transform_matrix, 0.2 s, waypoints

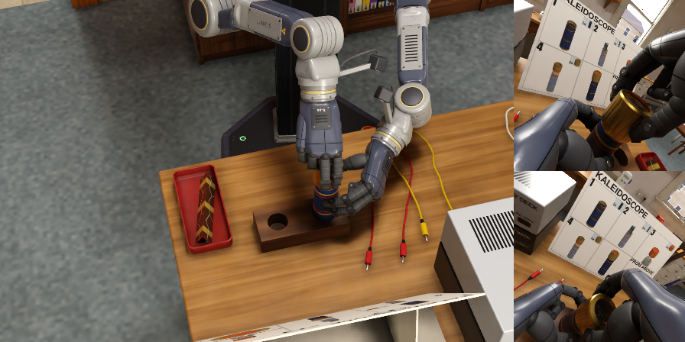R 579 -13 169, 0 0 -100, 100 -1 0, 42, tips 15 18 124, 25 75 125, 6 76 125, -10 41 57, -21 40 52. L 580 -15 97, 17 -91 -37, -98 -18 0, 35, tips 15 -21 124, 24 -71 126, 7 -72 125, -10 -43 56, -22 -42 51. Base. Camera 1470 -126 1311, -62 -1 -79, 4 100 -4
right matrix: 0.012 1.000 0.000 0.579 1.000 -0.012 0.003 -0.013 0.003 0.000 -1.000 0.169; gripper: 0.042; thumb: 0.015 0.018 0.124; index: 0.025 0.075 0.125; middle: 0.006 0.076 0.125; ring: -0.010 0.041 0.057; little: -0.021 0.040 0.052
left matrix: 0.068 -0.984 0.167 0.580 -0.367 -0.180 -0.913 -0.015 0.928 0.001 -0.373 0.097; gripper: 0.035; thumb: 0.015 -0.021 0.124; index: 0.024 -0.071 0.126; middle: 0.007 -0.072 0.125; ring: -0.010 -0.043 0.056; little: -0.022 -0.042 0.051
base: 0.000 0.000 0.000

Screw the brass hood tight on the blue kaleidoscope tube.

right matrix: 0.458 0.889 -0.006 0.579 0.889 -0.458 -0.003 -0.013 -0.005 -0.004 -1.000 0.169; gripper: 0.028; thumb: 0.019 0.053 0.113; index: 0.022 0.056 0.120; middle: 0.005 0.057 0.119
left matrix: 0.070 -0.983 0.168 0.580 -0.366 -0.182 -0.913 -0.013 0.928 0.002 -0.373 0.097; gripper: 0.021; thumb: 0.017 -0.056 0.112; index: 0.022 -0.054 0.121; middle: 0.006 -0.054 0.118
